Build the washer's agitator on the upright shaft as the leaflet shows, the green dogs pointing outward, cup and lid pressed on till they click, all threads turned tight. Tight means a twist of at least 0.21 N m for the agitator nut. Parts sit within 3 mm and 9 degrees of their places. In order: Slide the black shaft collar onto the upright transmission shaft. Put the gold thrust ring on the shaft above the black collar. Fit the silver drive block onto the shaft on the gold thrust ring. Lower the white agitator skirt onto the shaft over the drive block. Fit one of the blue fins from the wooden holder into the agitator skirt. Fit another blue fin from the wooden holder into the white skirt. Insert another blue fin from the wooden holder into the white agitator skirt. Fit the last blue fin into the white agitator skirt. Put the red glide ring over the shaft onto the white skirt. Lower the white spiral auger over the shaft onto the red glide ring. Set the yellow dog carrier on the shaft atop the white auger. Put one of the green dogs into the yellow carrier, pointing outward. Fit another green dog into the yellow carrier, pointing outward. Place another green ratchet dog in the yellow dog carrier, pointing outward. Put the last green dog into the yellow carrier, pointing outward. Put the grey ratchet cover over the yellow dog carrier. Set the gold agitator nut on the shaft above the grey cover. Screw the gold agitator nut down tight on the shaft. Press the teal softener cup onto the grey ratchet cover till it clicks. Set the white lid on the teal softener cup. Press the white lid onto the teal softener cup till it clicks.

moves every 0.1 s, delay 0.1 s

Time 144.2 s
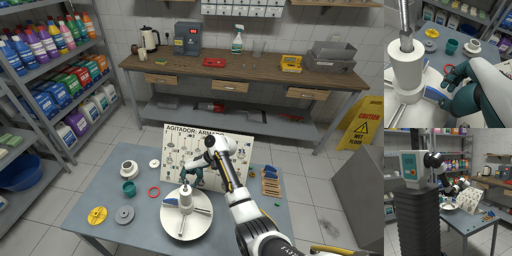C541 R499664351488593467404497528015t515532624i524562626m506562625r490541566l479539559e540622284 E482542

R538474507491521490500
R548483502488527487500
R553490498487529486500
R556495498487530485500
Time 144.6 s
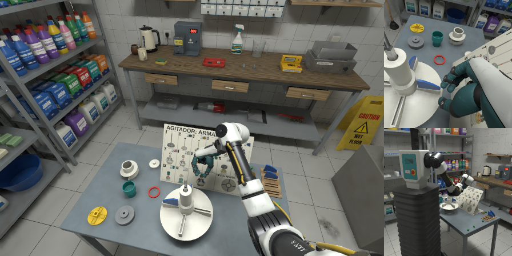C542 R512653354489591460414511549015t515532624i524562626m506562625r490541566l479539559e550620286 E482542

R559499498489530485500
R562502500491530485500
R564505501494529485500
R564508503498527487500
